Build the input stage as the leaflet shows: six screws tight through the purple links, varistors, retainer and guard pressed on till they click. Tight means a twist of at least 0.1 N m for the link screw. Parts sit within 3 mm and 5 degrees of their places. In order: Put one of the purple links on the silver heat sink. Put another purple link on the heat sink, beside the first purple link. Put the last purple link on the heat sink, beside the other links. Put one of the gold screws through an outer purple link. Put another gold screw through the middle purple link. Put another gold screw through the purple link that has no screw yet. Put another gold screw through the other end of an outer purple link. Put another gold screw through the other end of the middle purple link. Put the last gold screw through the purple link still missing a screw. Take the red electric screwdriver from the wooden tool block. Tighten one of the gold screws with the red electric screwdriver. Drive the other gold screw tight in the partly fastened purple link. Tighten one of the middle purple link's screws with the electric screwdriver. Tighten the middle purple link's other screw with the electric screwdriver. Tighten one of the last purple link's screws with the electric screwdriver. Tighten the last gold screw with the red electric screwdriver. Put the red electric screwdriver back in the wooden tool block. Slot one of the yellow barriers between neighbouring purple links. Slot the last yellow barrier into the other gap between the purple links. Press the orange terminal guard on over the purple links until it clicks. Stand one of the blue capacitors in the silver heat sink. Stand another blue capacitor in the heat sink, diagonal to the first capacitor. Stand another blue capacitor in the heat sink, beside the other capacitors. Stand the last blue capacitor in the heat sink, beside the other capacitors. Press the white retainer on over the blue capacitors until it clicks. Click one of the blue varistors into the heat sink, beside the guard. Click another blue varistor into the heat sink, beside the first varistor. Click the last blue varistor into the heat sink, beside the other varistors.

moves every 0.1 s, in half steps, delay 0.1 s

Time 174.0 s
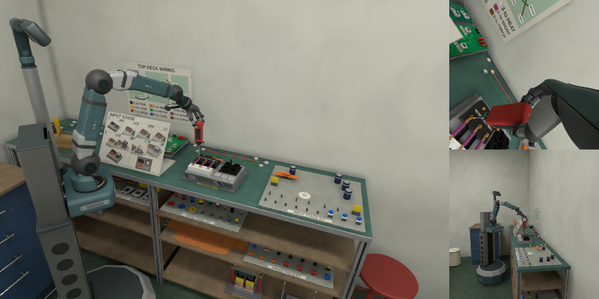C527 R472647605536592487536499593038t514518624i523568626m505574625e383574527

R501512498
hold
hold
hold
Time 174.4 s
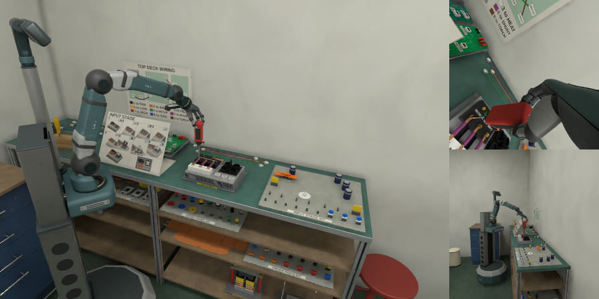C527 R472647605536592487536499593038t514518624i523568626m505574625e383574527

hold
hold
R500512500
hold
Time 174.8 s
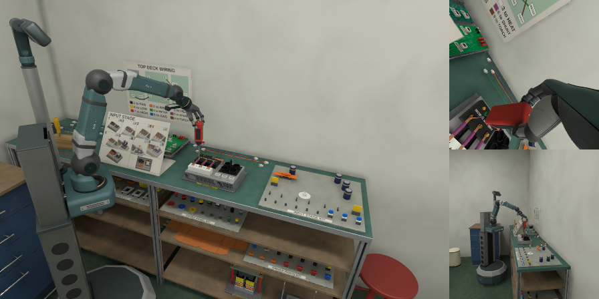C527 R472647605536592487536499593038t514518624i523568626m505574625e383574527

hold
hold
R501512498
hold
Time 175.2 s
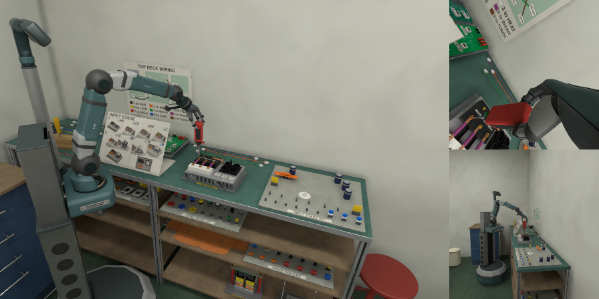C527 R472647605536592487536499593038t514518624i523568626m505574625e383574527

hold
hold
hold
hold
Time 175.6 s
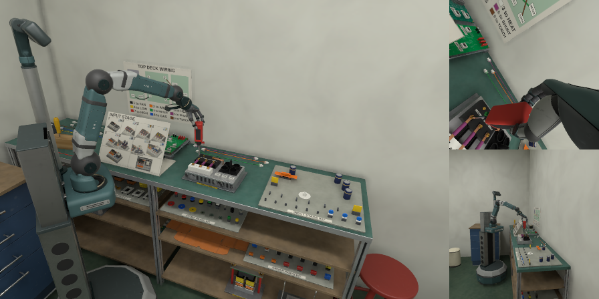C527 R472647605536592487536499593038t514518624i523568626m505574625e383574527

R501512498
hold
hold
hold
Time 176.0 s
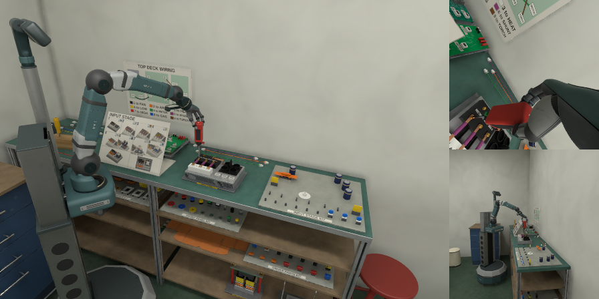C527 R472648605536592487536499593038t514518624i523568626m505574625e384574527

hold
R501512498
hold
hold
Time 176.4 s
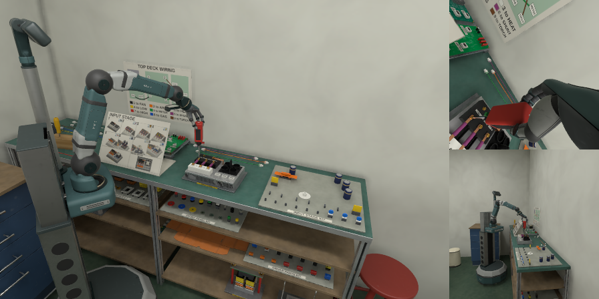C527 R472648605536592487536499593038t513518624i523568625m505574625e383574527

hold
Rt509540487i498479493
hold
Rt514541486
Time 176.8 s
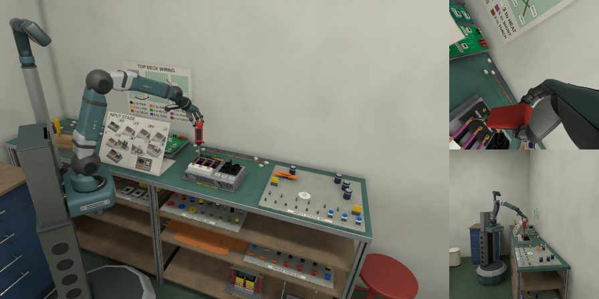C527 R472648607537592488535499594038t507517624i523566625m506575625e383574527

R509510487
Rt516541486i498481493m499478492
hold
hold
R506508490494498500500
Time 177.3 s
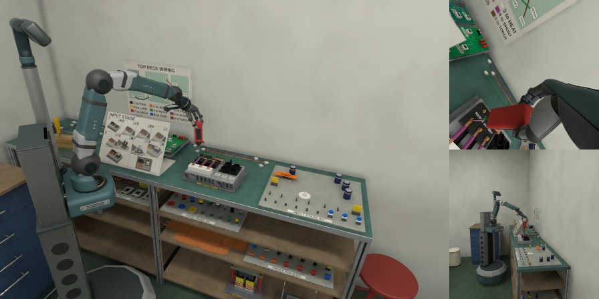C527 R471648607537592488535499594038t508517624i525566625m506575625e383574527

R501504493494494498500t516541486
R498500496493492496500
R497496497493492496500
R497494497493490496500t515542485i496480493m499479493
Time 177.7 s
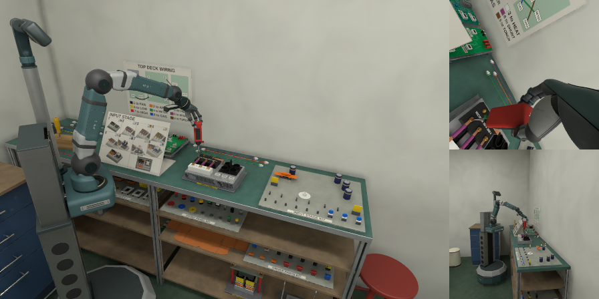C527 R470648608540591487529501596038t511517624i525567625m506575625e383574527

R494490498494490495500
R493488499494490495500
R492486501495490496500
R492484501497492495500
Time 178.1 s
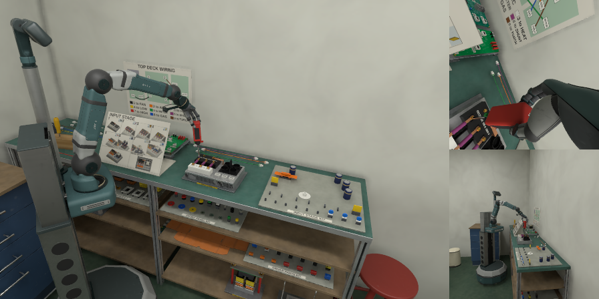C527 R468648609544589486520506598038t515517624i524568625m506574625e382574527

R490482499497492495500
R491482498497492495500
R491480498498492493500t503541486m499480493
R494480498
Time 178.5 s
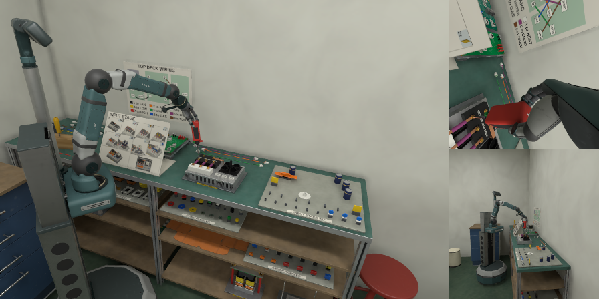C527 R466648610548587485513509599038t517518624i524568626m506574625e381574527

hold
hold
hold
R496480499500498497500
R492480501498494496500
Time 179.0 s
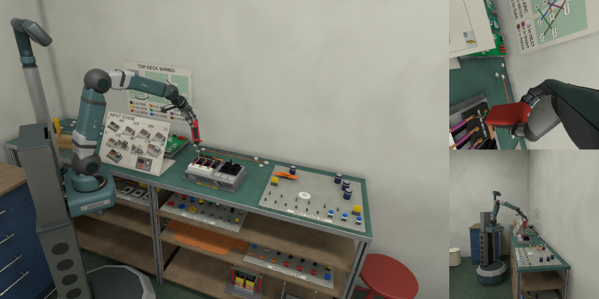C527 R466648610549586486512509599038t516518624i524568626m506574626e381573527

R490482502497492495500
R490496499497492495500
R493504502495492496500
R492500503495492496500
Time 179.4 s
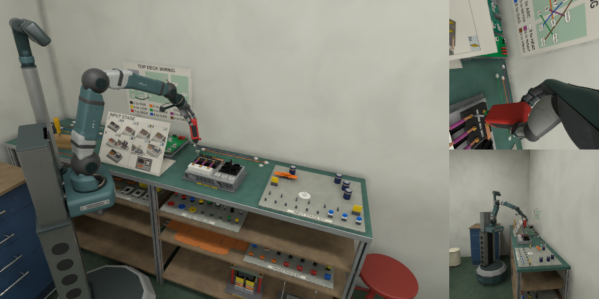C527 R464646611553584487507511599038t517518624i523568626m506573625e380573526

hold
hold
hold
hold
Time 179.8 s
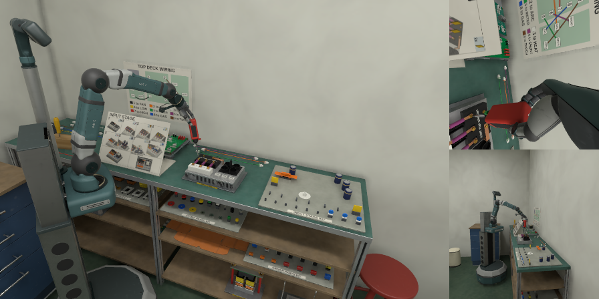C527 R463646611554583487504513599038t517518624i523568626m506573625e380573526

R503482487503506503500
R507468474506514505500
R511468457509524511500
R513480445509530514500
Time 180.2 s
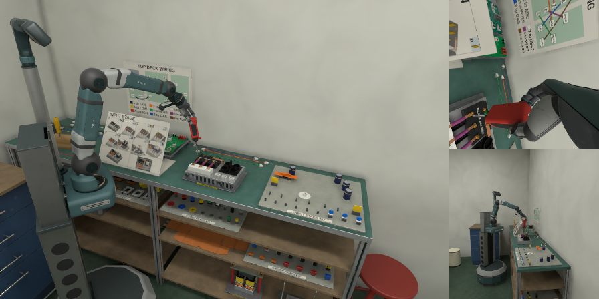C527 R464642607549586486512509599038t517518624i523568626m506573625e378572524

R514488438511534515500
R511490435512534513500
R510492434511532512500
R510496440509530511500
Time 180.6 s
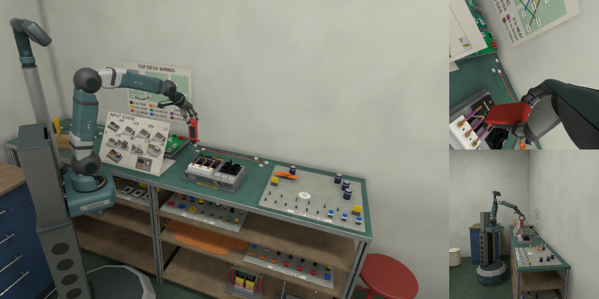C527 R466641594537591483534503594038t517518624i523568626m506573625e375571518

R509510457506522508500
R504524474503512505500
R502520489
hold
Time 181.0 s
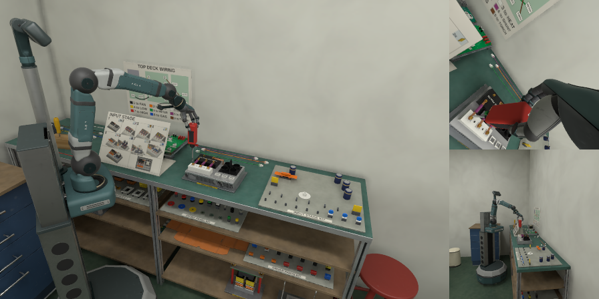C527 R466644588531594483544502590038t517518624i523568626m506573625e374571517

hold
R500496500
Rt501540486
hold
hold
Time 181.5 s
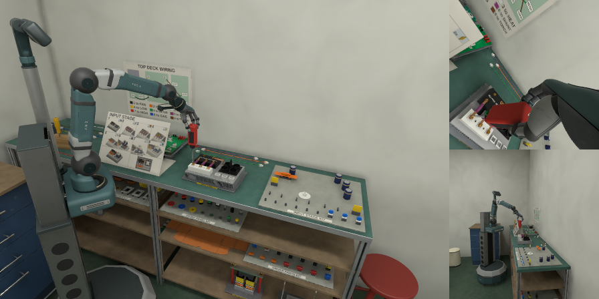C527 R467644588531593483544502590038t516518624i523568626m506573625e374571517

hold
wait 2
R500502497
R500506497
R501508498
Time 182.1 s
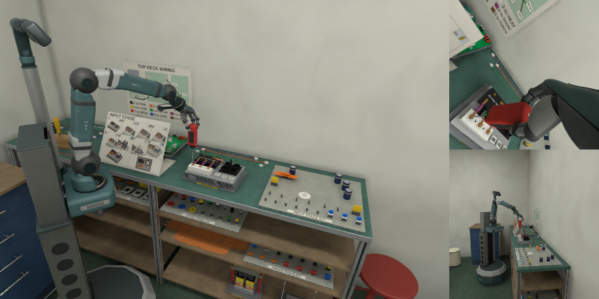C527 R467645588531593483544502590038t516518624i523568626m506573625e374571517

R500510500
R500512500
R498516499500500500500
hold
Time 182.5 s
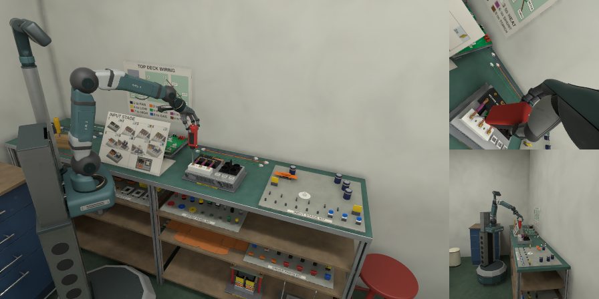C527 R467646588532593483544501590038t514518624i523568626m505573625e374571517

hold
hold
Rt505540486
hold
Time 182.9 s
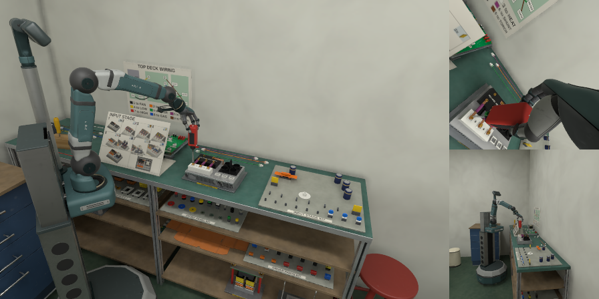C527 R467646588532593484544501590038t514518624i523568625m505573625e374571517

hold
hold
hold
hold
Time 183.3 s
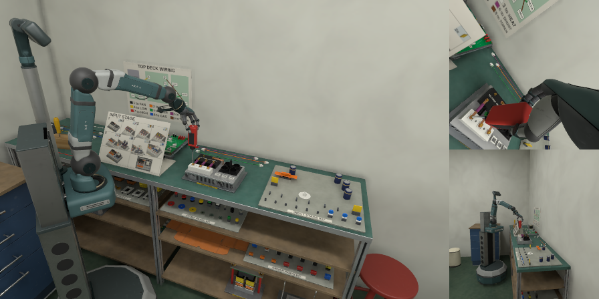C527 R467646588532593483544501590038t514518624i523568625m505573625e374571517

hold
hold
R501512498
hold
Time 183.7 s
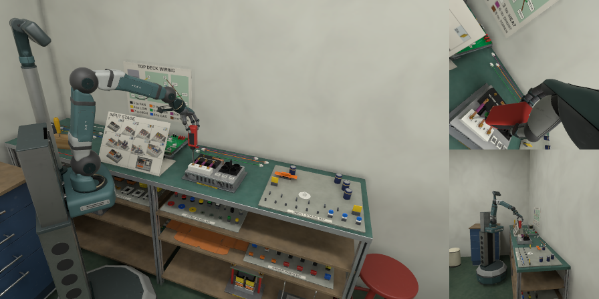C527 R467646588532593483544501590038t514518624i523568625m505573625e374571517

R500512500
Rt505541486
hold
hold
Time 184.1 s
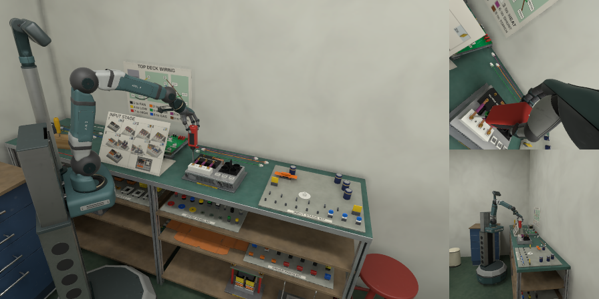C527 R467646588532593483544501590038t515518624i523568625m505573625e374571517

hold
R500512500
R500512500
hold
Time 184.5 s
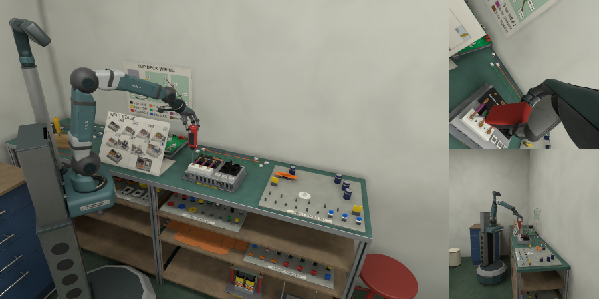C527 R467646588532593483544501590038t515518624i523568625m505573625e374571517

hold
hold
R501512498
hold
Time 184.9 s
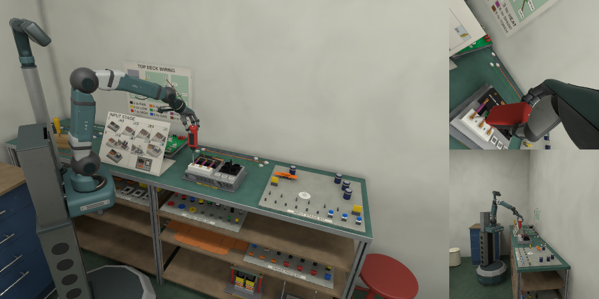C527 R467647588532593483544501590038t515518624i523568625m505573625e374571517

R500512500
hold
hold
hold
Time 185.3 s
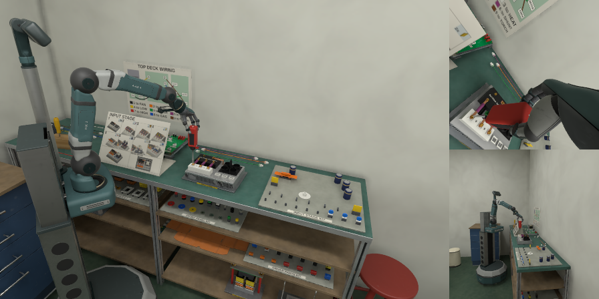C527 R467647588532593483544501590038t515518624i523568625m505573625e374571517

hold
R500512500
R500512500t506541486
hold
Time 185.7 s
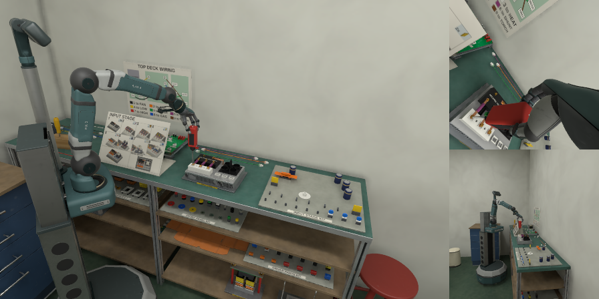C527 R467647588532593483544501590038t515518624i523568625m505573625e374571517

hold
R500512500
hold
R500510500
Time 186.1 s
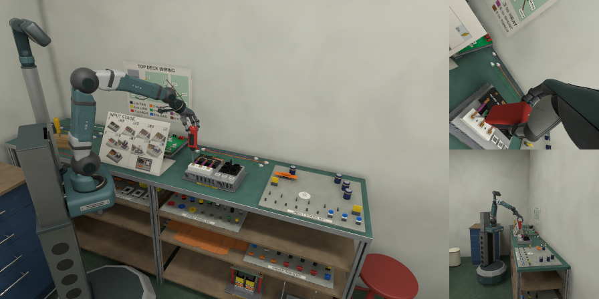C527 R467647588532593483544502590038t517518624i523568625m505573625e374571517

hold
hold
R500510500
hold
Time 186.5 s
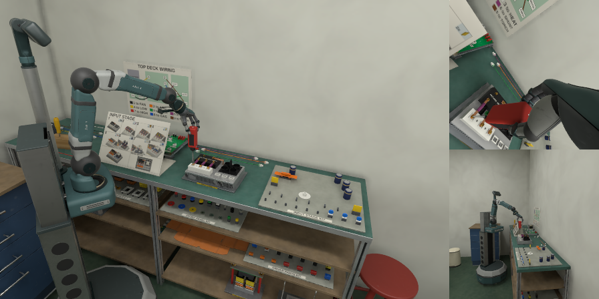C527 R467648588532593483544502590038t516517624i523568625m505573625e374571517

hold
hold
R500512500
R501512498
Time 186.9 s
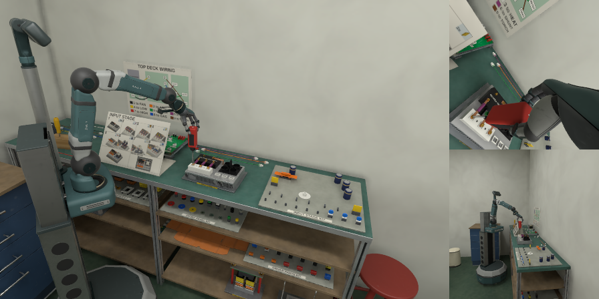C527 R467648588532593483543501590038t515517624i523568625m506573625e374571517

hold
hold
Rt512541485i498480493
hold
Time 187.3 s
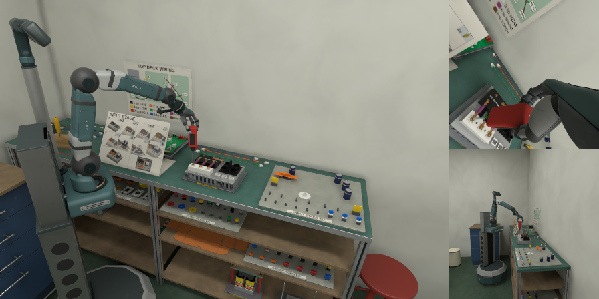C527 R466648590533593484543501590038t509518624i523567625m507575625e374571517

R508510488
R504506490496498502500t515541486i497481494
R500504494493494499500
R497500497493490496500
